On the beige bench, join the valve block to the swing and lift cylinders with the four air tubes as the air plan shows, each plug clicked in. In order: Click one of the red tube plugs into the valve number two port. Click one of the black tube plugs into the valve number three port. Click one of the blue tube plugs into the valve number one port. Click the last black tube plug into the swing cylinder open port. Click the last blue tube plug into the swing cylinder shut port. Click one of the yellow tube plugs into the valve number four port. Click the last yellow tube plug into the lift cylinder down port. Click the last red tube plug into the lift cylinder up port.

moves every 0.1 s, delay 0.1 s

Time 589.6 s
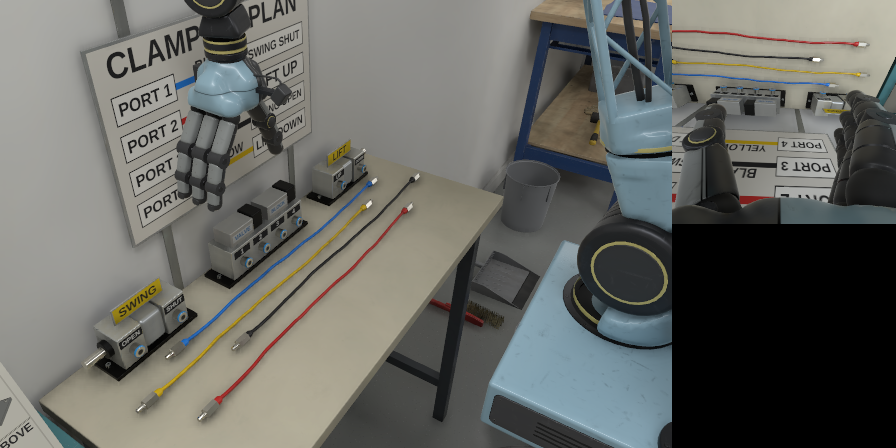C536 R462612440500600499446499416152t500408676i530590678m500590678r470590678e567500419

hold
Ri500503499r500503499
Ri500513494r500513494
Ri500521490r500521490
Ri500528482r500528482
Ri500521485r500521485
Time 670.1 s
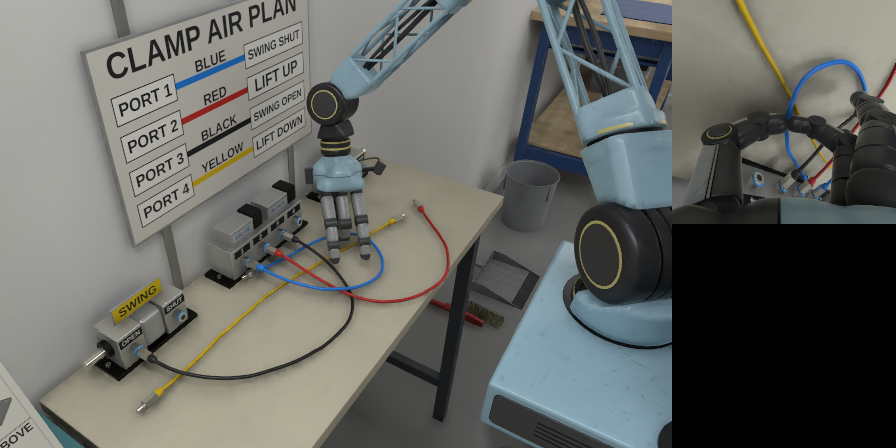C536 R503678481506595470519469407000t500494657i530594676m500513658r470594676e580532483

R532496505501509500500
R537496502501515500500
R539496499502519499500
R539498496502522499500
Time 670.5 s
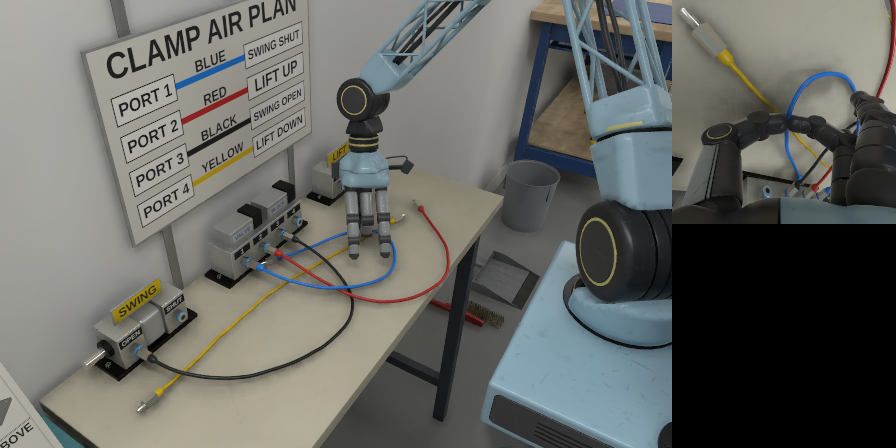C536 R517677482501596471504471405000t500494657i530594676m500513658r470594676e589526479

R538499492502523499500
R537500489502523499500
R536501487502522500500
R536501486502522500500
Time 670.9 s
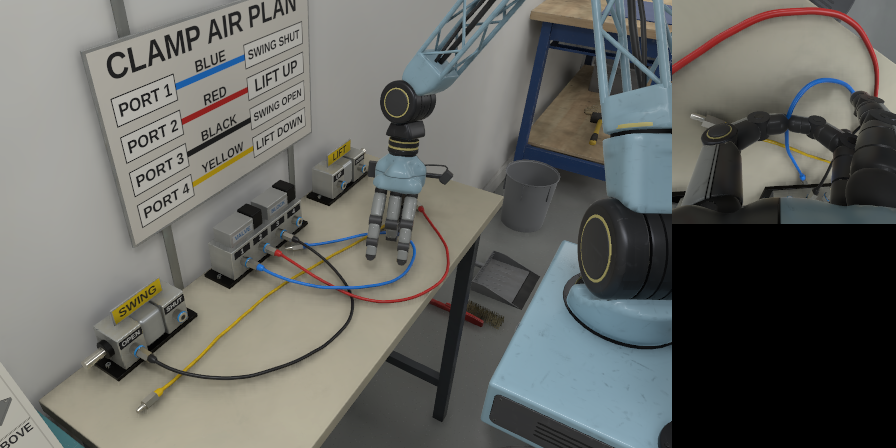C536 R532676479493597475472474408000t500494657i530594676m500513658r470594676e598517469

R536501485502522499500
R533501486502519499500
R528502487501513500500
R522502490500506500500
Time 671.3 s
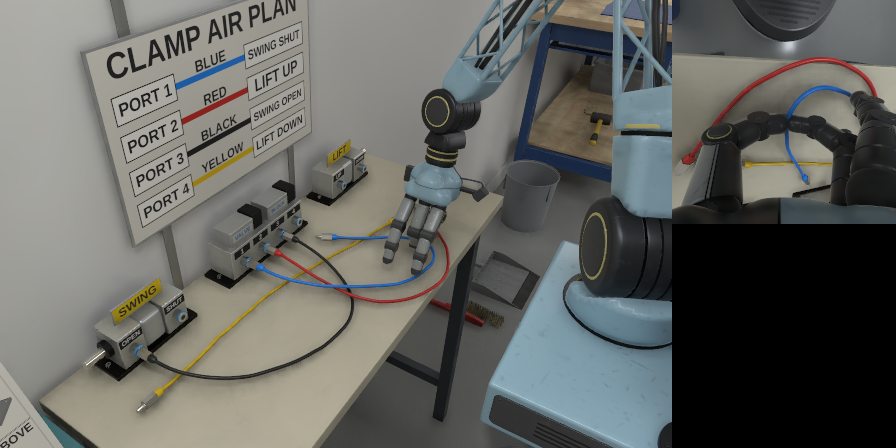C536 R546677473487597481446477419000t500494657i530594676m500513658r470594676e604510458

R514501494500502499500
R507500497
hold
R501500500
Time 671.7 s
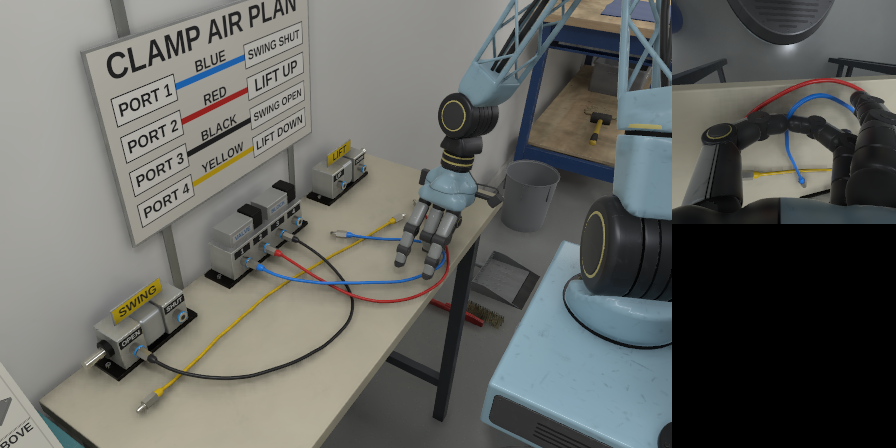C536 R551677471487597482443478421000t500494657i530594676m500513658r470594676e606508455

hold
hold
R500502500t500510492i500503499m500482489r500503499
R500503500t500498498i500514493m500494496r500514493
Rt500484501i500521488m500508501r500519489
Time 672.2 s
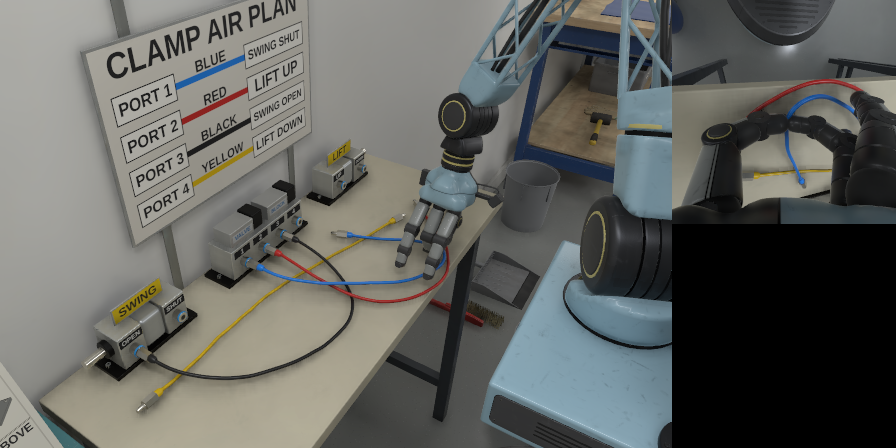C536 R551678471487597482443478421000t500494657i530595676m500513658r470595676e606508455

Rt500479502i500516490m500513502r500521487
Rt500479502i500516489m500514502r500518487
Rt500487501i500513490m500509501r500512491
Rt500495500m500503500r500508494
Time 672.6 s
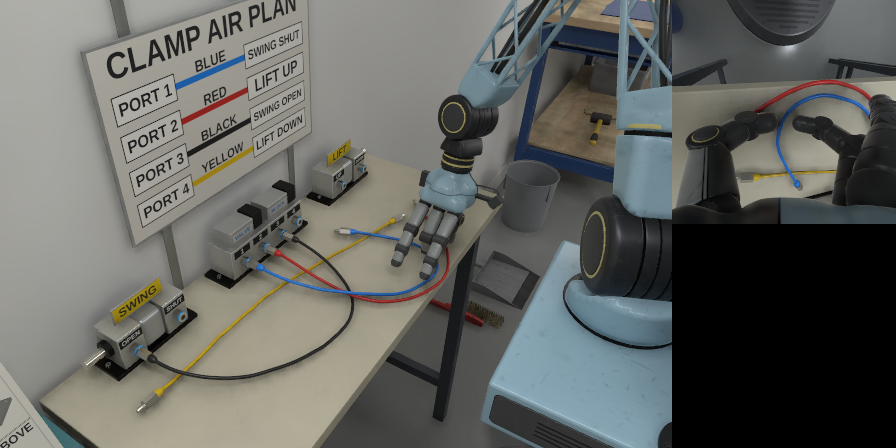C536 R551678471487597482443478421023t500477659i530615665m500523660r470617663e606508456

Rt500500499
R499498500
R496492501
R491484504
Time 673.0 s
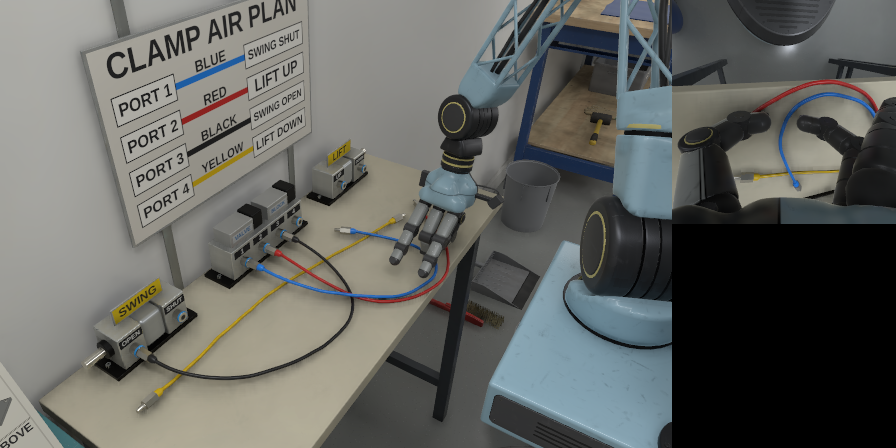C536 R551678471487597482443478421031t500472658i530623658m500526660r470624658e606508456

R478478510502496500500
R465478515503493499500r500502498
R454485519504489498500e480504507
R450493521504487498500
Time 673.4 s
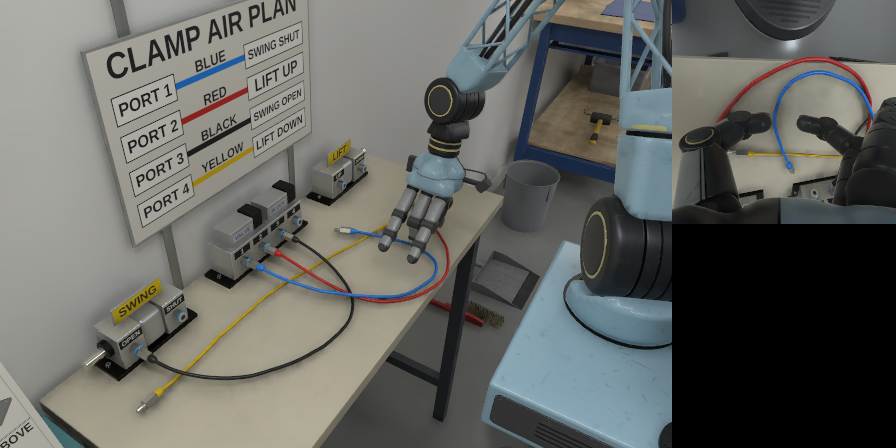C536 R543670474489598483447480418031t500472658i530623658m500526660r470623658e603505451

R447498522505486498500
R445500521506486497500
R450501519505488498500
R459501517504491499500
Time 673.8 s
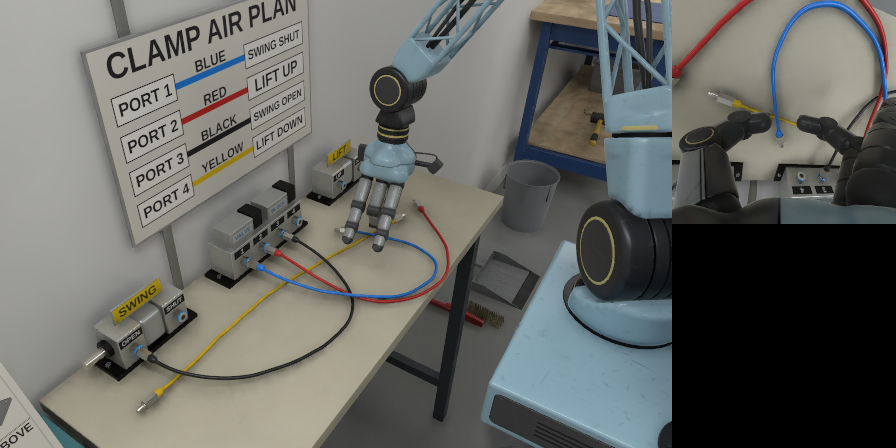C536 R521668484495599488464487408031t500472658i530623658m500526660r470623659e591511459

R472501513503495500500
R482500507
R491500503
hold
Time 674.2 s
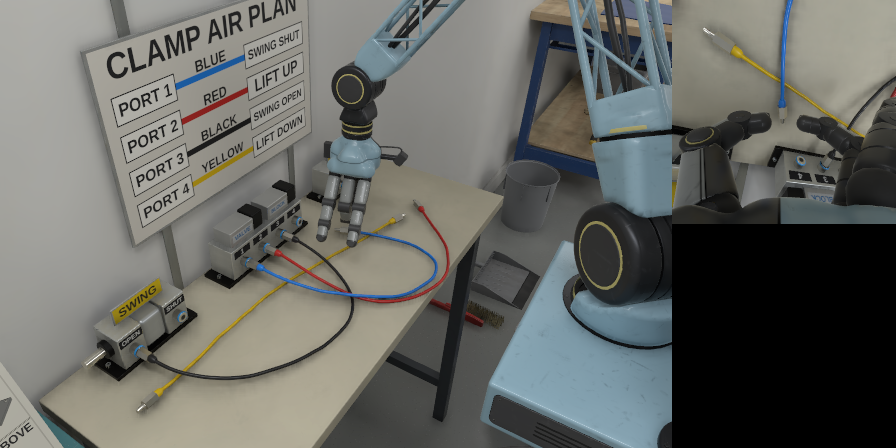C536 R508669489498600491472491404031t500472658i530623658m500526660r470623659e583515464

hold
R500500500
hold
R499504500
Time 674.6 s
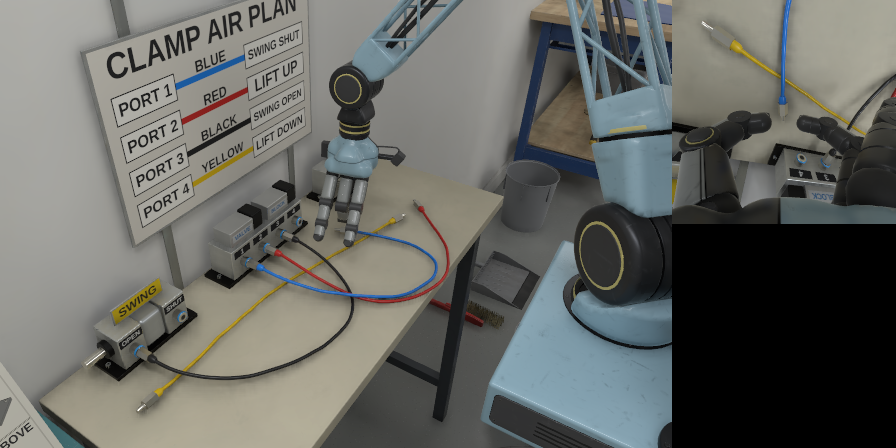C536 R508669490497600492472491404031t500472658i530623658m500526660r470623659e582515464

R499509499500499500500
R498516499
R498520499500499500500
R498521499500499500500
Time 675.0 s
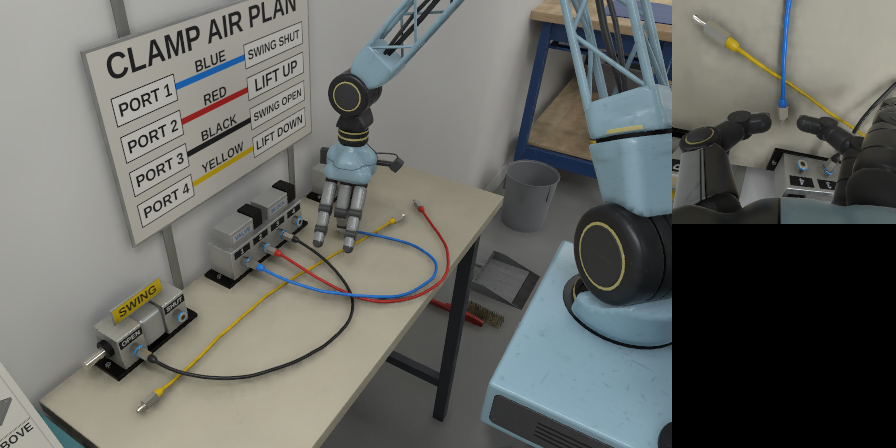C536 R507674489497600492473491404031t500472658i530623658m500526660r470623659e581517466

R499519499500499500500
R500514499
R500509499r500503497
Rr500504496
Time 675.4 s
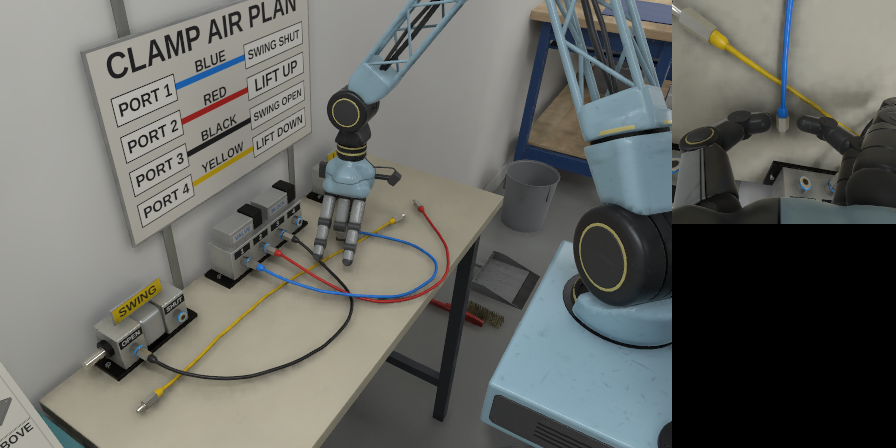C536 R506681489498600491474491404031t500472658i530623658m500526660r470623658e577521470

R500501500
Rr500504495
hold
Rr500502497
Rt500504500m500496500r500501499
R499501500t500505500m500495500
hold
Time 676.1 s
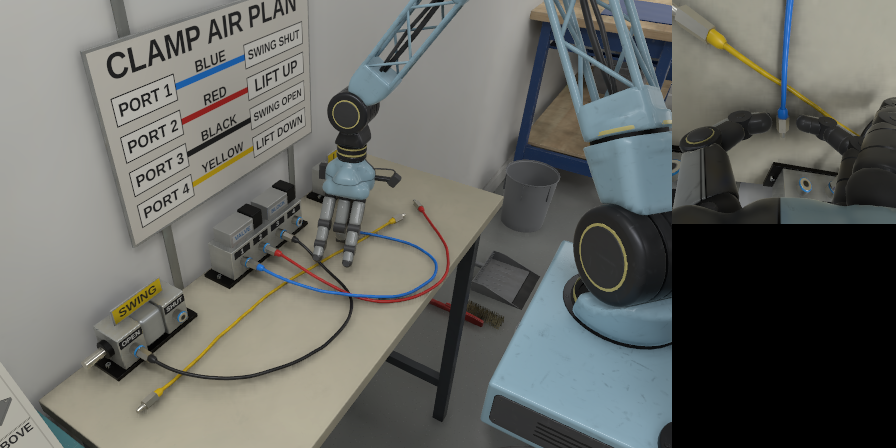C536 R506681489497600491474491404028t500474658i530623658m500525660r470623659e577522471

Rt500503500m500495500r500502498
Rt500503500m500495500
Rm500495500
R500500501t500503500m500495500
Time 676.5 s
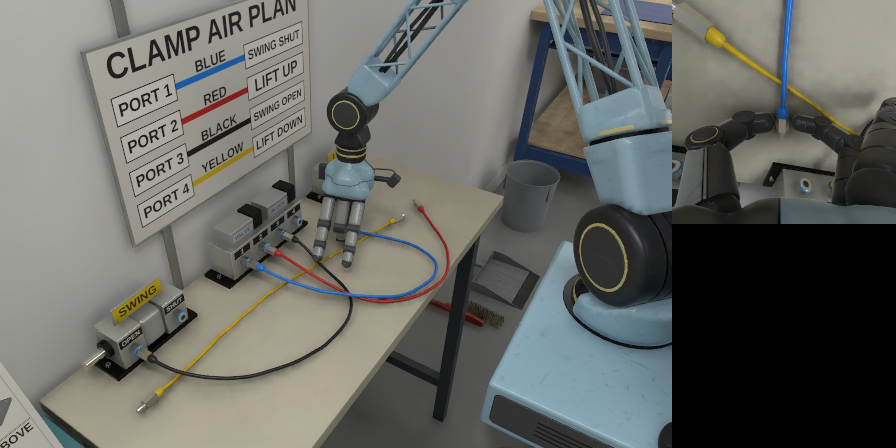C536 R506681489497600491474491404018t500478658i530623658m500519660r470623659e576522471

R500499501t500504500m500495500
R500499500t500504500m500495500
Rt500504500m500495500
Rt500503498i500500499m500495497r500501499
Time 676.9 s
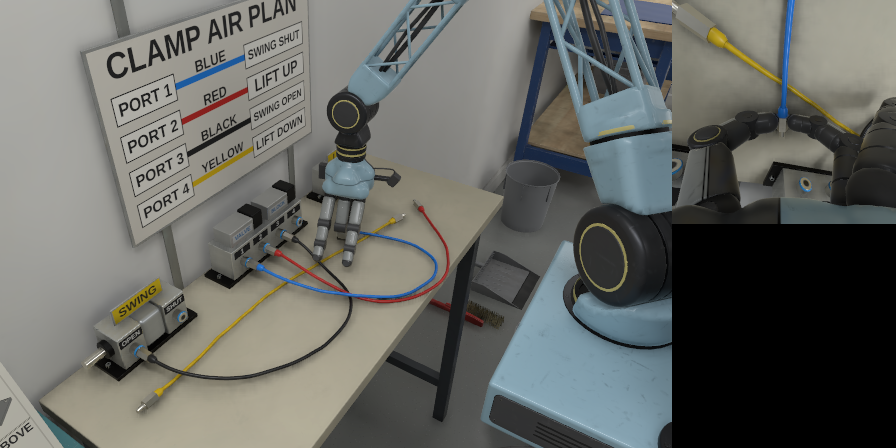C536 R506681489497600491474491404010t500481658i530623658m500514660r470623659e577522471

Rt500503498i500499501m500494497r500499500
Rt500503498i500498501r500499501
Rr500499501
Rt500503498i500499500m500494497
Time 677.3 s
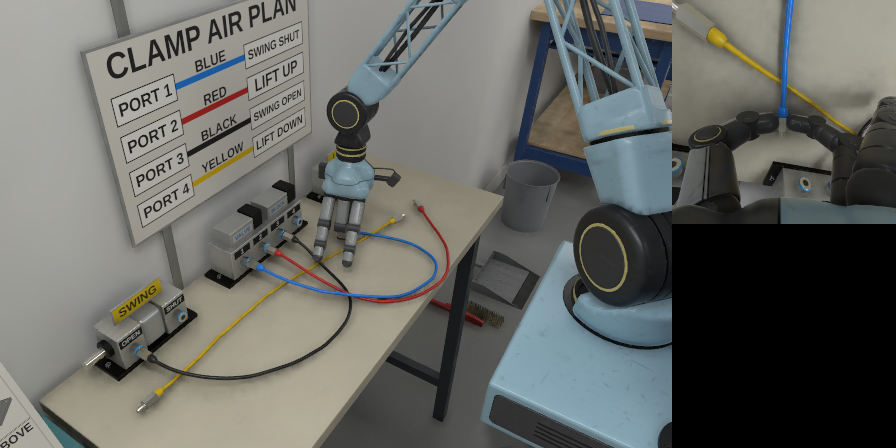C536 R506681489497600491474491404008t500482658i530620661m500513660r470621661e576522471

R500499500t500504498i500495504m500493497r500498501
R501495500
R501488500t500505498i500495504m500492496r500497503
R502478499i500495503m500491495r500493505
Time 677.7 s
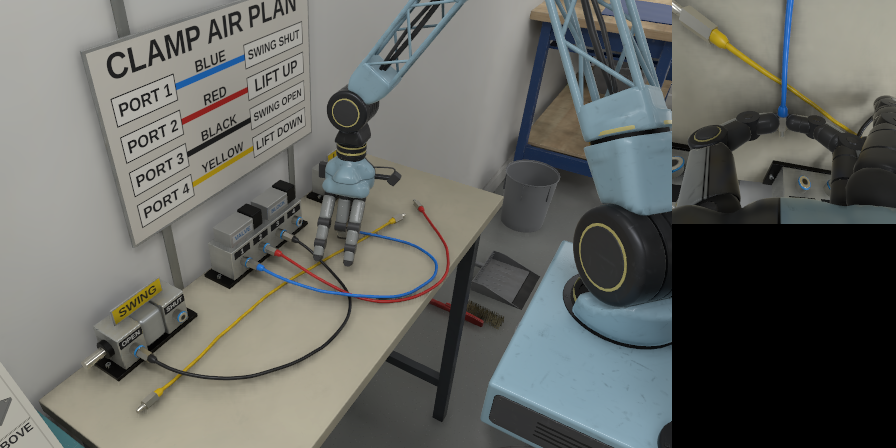C536 R507680489498600491474491404007t500482658i530616664m500513660r470620661e577521470

R502469496
R502460491498501500500t500507497i500497502m500489494r500494504
R499454484496502501500i500498502r500495503
R495453474494503502500t500508496i500497502m500488493r500496503
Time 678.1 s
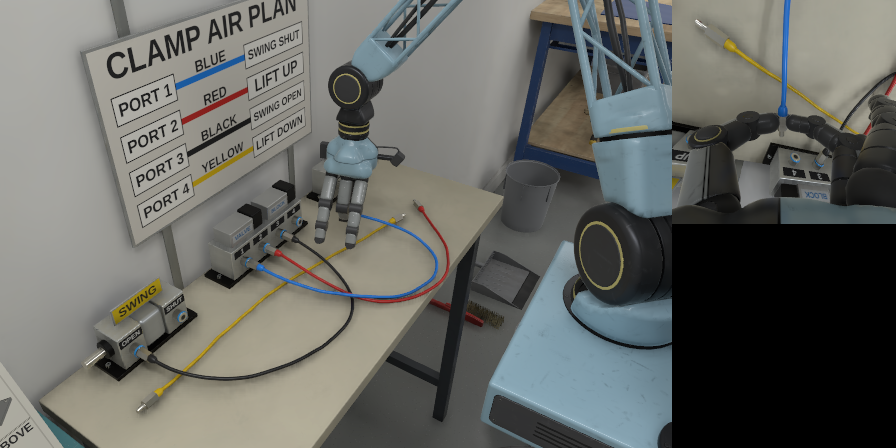C536 R507666486497599490473490404007t500482658i530612666m500513660r470613666e582515463

R490457464493504503500
R484465456492504503500i500497502m500486492r500497502
R479473451491504503500t500509496i500498502m500485492r500497502
R474482449491504503500t500509495i500497502m500484491r500496502
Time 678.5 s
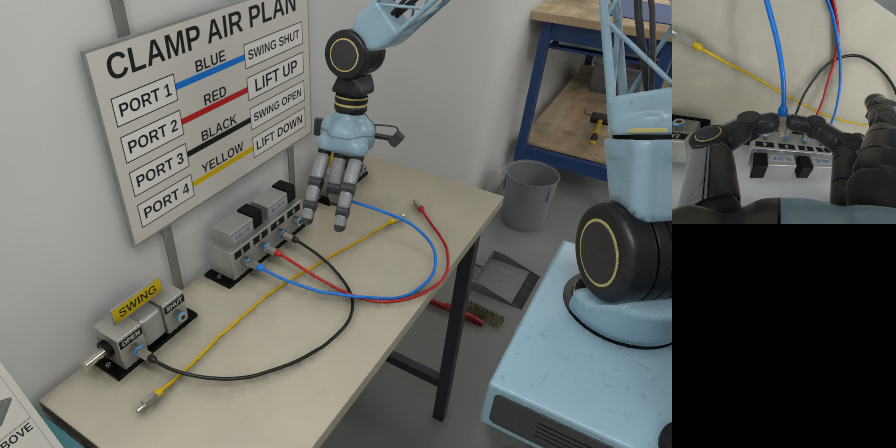C536 R502649471492598482469480407007t500482658i530609668m500513660r470609668e589507451

R472489448490504503500
R469494448490504503500t500510494i500497502m500483490r500497502
R468498448491505504500
R467500448491505504500t500511494i500497502m500482489r500497502
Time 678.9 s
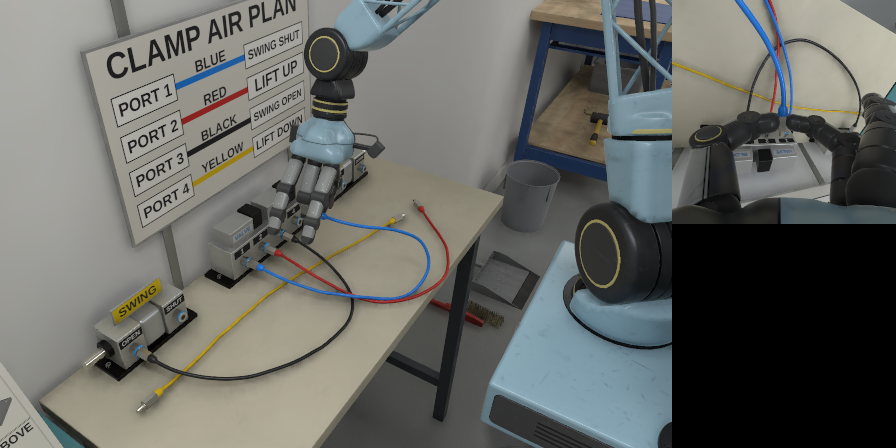C536 R490644450487595471464468412007t500483658i530606671m500512661r470606670e587505448

R467502448491504504500t500512493m500481488r500497502
R466505450491504504500
R465509451491504504500i500497501m500480487r500497502
R464515454491504504500
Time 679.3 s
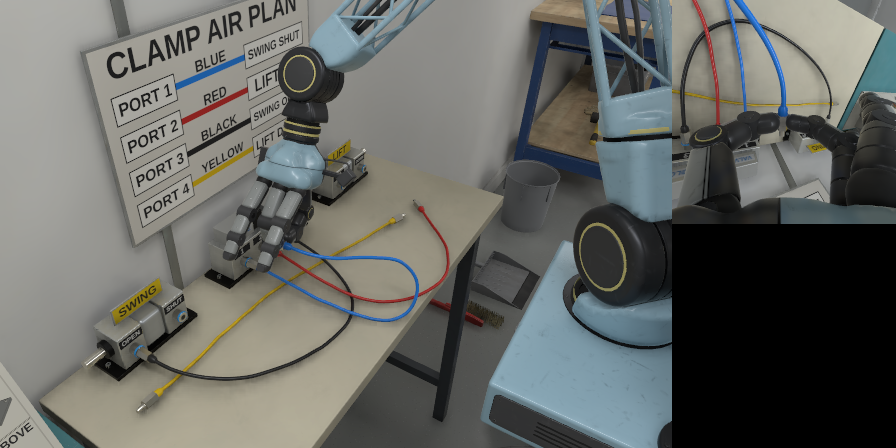C536 R476645429480590462460457419007t500483658i530604672m500512661r470603672e580508451

R462523459491504504500t500513492i500497502m500478486r500497501
R462532465491504504500t500514492i500497501m500478485
R463538472492504504500i500497502m500477485r500498501
R465539480495503504500t500515491i500496502m500477484r500497501
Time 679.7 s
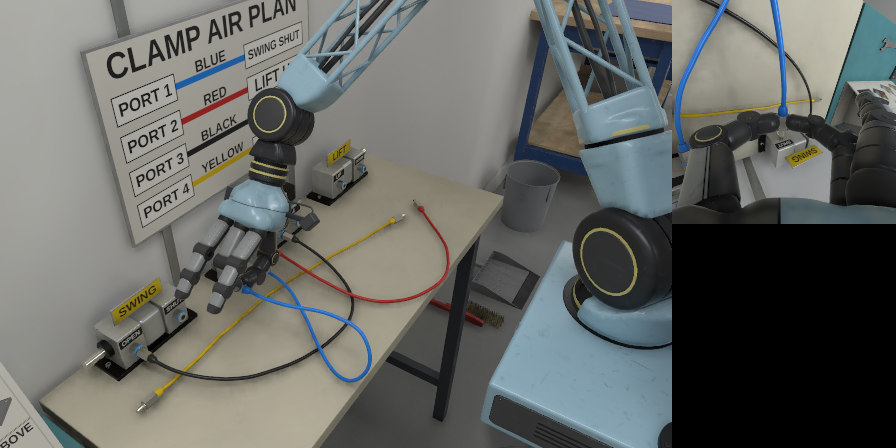C536 R460656413474584453458446427006t500483658i530600674m500512661r470600674e565518461

R469536488497502502500
R475530496i500497501m500476483r500496502
R482523502
R488515504
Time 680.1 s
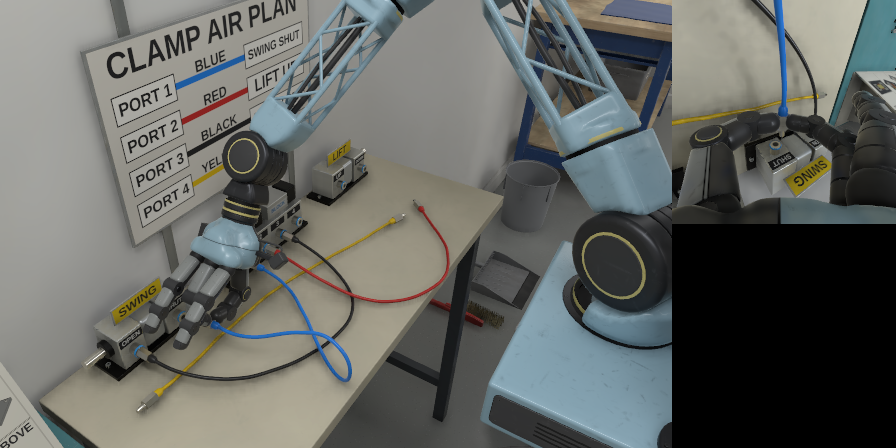C536 R448669409472582450458443430006t500483658i530596676m500512661r470596675e549532468

R493508503
R497504501
R500502501500501501500
hold
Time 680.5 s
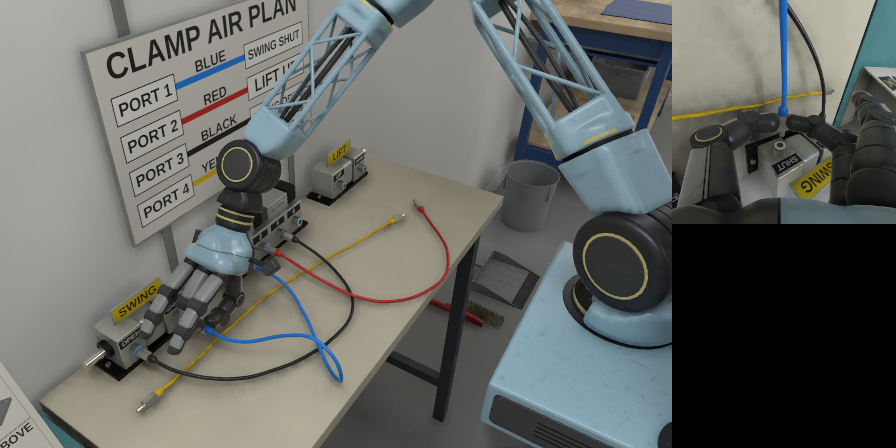C536 R445672410471582450458443430006t500483658i530595676m500512661r470595676e546536470

hold
R500499499
hold
R499500500
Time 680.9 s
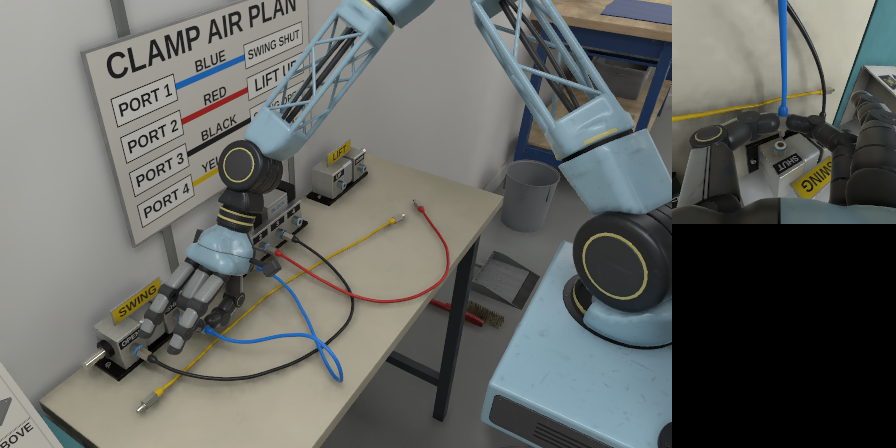C536 R445672410470582451458442430006t500483658i530595676m500512661r470595676e546536470

R497500503
R495499505
R493498505
R493499504
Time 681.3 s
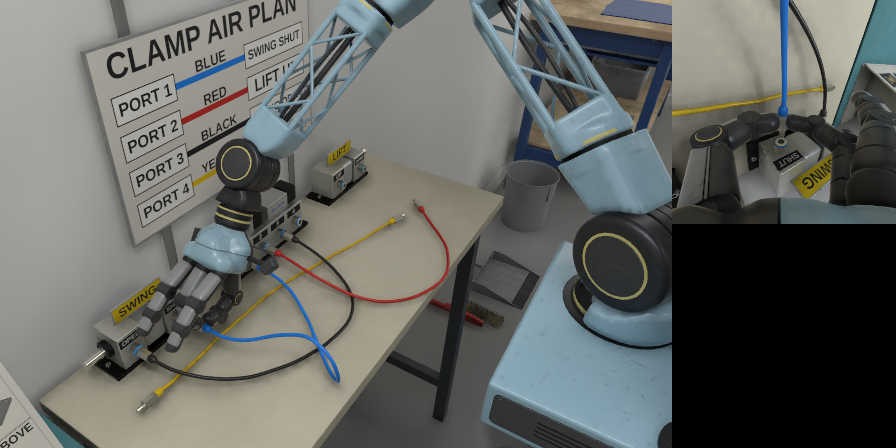C536 R444672411471582450458442430006t500483658i530595676m500512661r470595676e546537471

R494501503
R496502502
R497501501
R496501501
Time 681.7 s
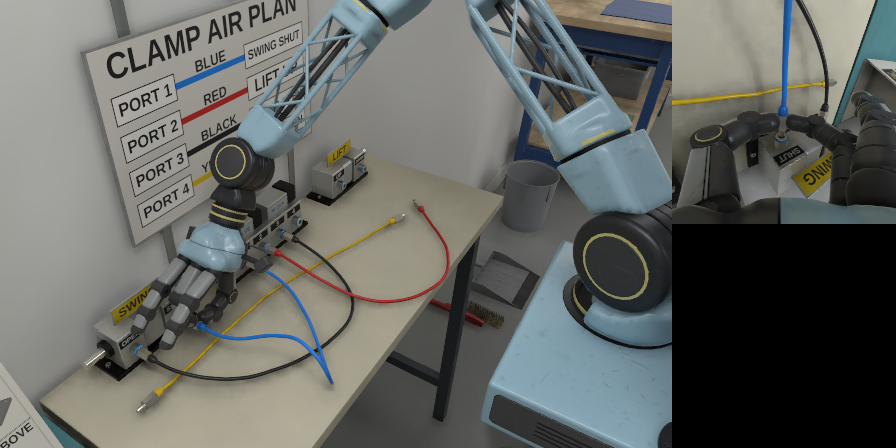C536 R442673412471582450458442430006t500483658i530595676m500512661r470595676e544538471

R496500503
R496499503
R496500502
hold
